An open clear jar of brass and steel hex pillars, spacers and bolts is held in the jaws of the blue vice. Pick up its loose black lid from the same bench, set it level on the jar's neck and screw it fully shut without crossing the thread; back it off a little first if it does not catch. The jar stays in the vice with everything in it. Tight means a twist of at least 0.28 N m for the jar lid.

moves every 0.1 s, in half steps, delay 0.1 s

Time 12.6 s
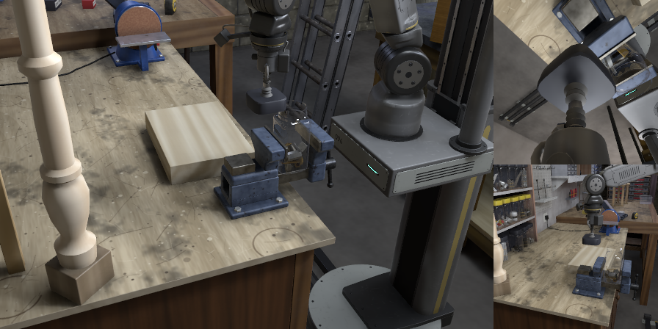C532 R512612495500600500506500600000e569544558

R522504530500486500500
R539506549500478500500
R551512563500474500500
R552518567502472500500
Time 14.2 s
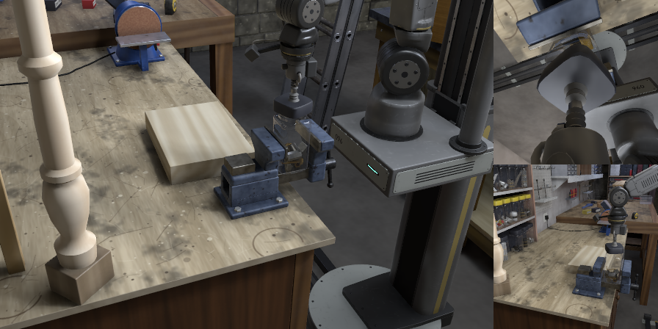C532 R527623514500600500471500596000e593540560

R500510500500504500500
R500514500500524500500
R500514500500548500500
R500512500500574500500
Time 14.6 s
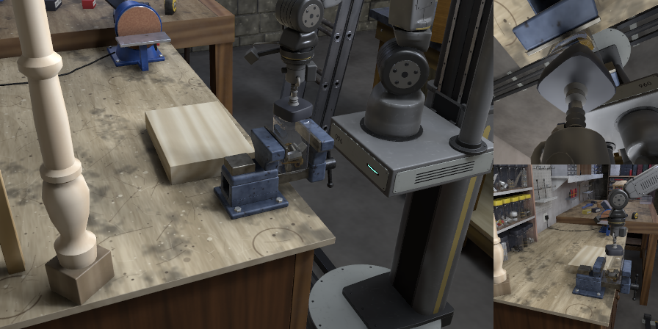C532 R527625514500600500490500599000e592540560

R498516500500594500500
R498518500500602500500
R500518500500602500500
R500518502500604498500
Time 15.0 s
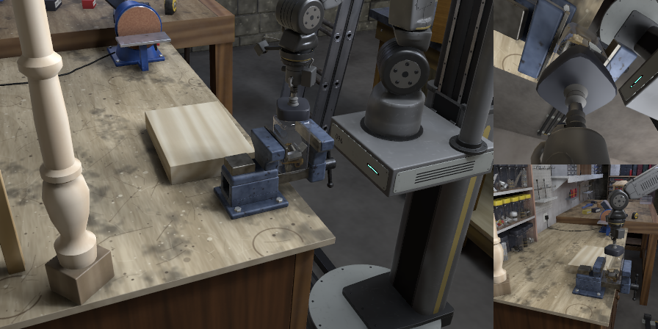C532 R527626514499600500560501580000e591540560

R500518502500604498500
R500518502500604498500
R500520502500604500500
R500520500500604500500
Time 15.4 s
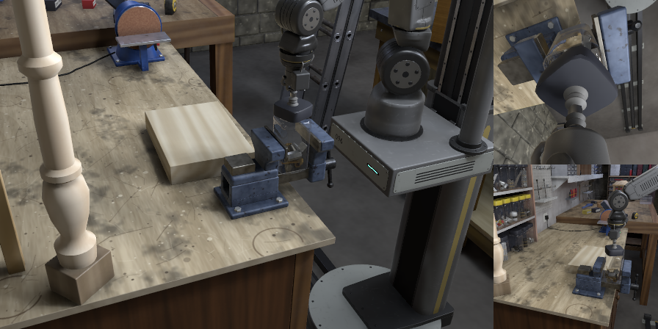C532 R527627514499600500600501503000e590540560

R500520500500604498500
R502520502500604498500
R502520502500606498500
R502520500500606498500
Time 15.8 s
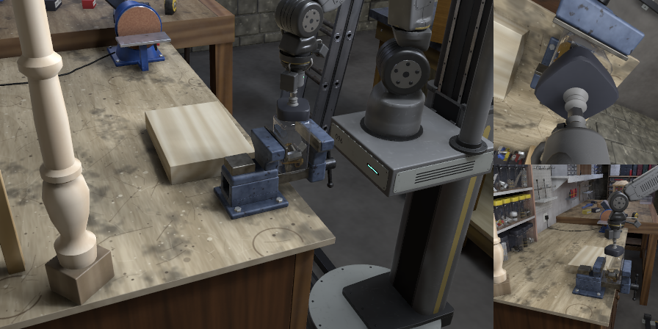C532 R527628515500600500579500438000e590540561

R502522500500604498500
R502522500500604500500
R502522500500604500500
R502522500500604498500
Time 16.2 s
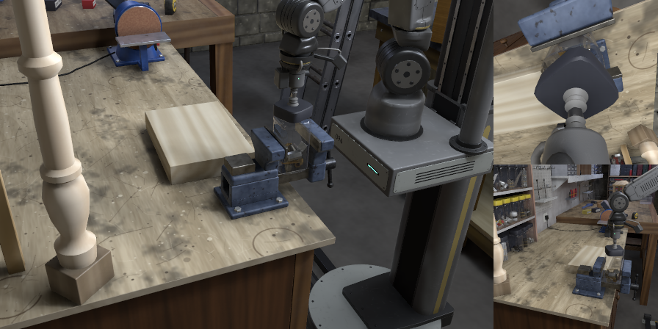C532 R527628515499600500511500401000e590540561

R502524500500604498500
R500524498500604498500
R500524498500604498500
R500522498500604500500
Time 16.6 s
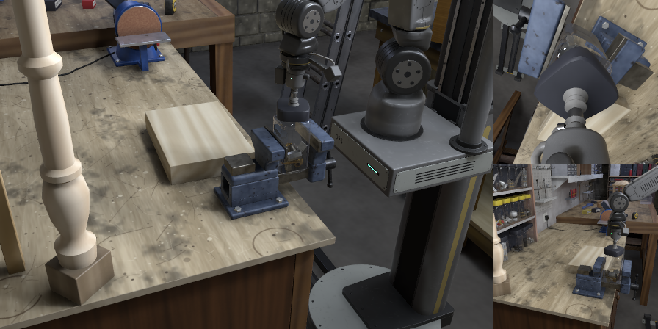C532 R527628515500600500437500422000e590540561

R500522498500598500500
R500524500500590498500
R500524500500580498500
R500524498500572498500
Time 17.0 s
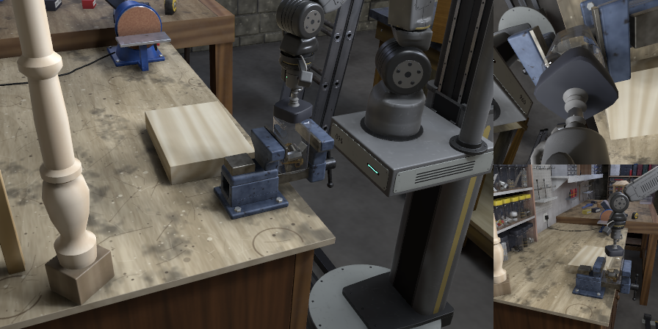C532 R527628514499600500402499479000e590540561

R500524498500562498500
R500524500500554498500
R500524500500534498500
hold
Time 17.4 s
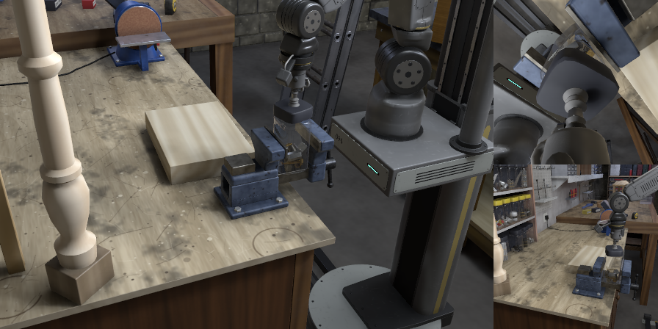C532 R527628514499600500401500514000e590540561

hold
R500524500500506498500
R500526500500518498500
R500528500500532498500
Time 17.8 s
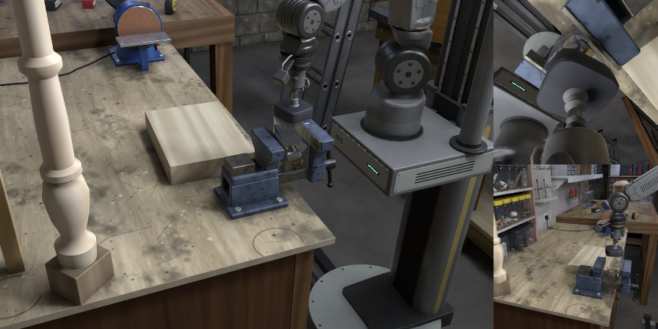C532 R527628514500600499402500520000e590540561

R500530500500538498500
R500530500502538498500
R500530500502526498500
hold
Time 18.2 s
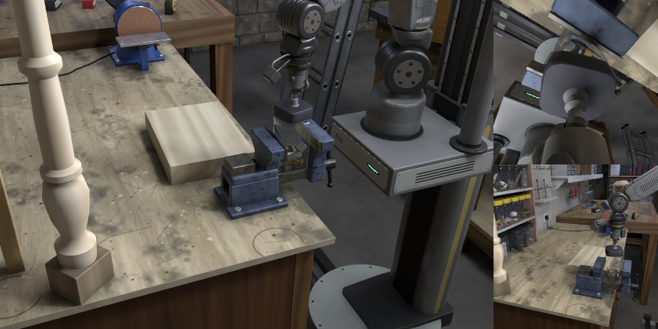C532 R527628514499600500409499542000e590540561

hold
R502524500500504498530
R502516500
R502510500
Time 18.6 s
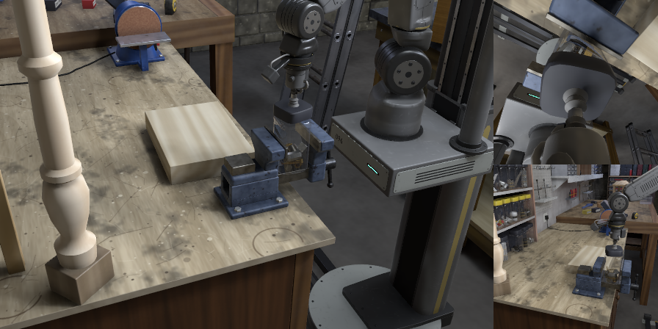C532 R527628514500600500409500542000e590540561

R502502500
R502490500
R500476500
R500456502
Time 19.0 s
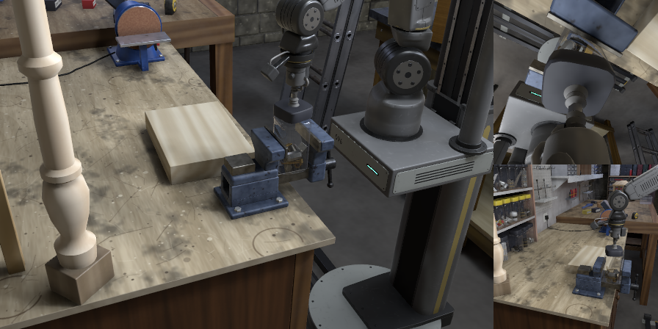C532 R527625514500600500410500543040e592540561

R500436502
R500428500
R500428500
R500444500
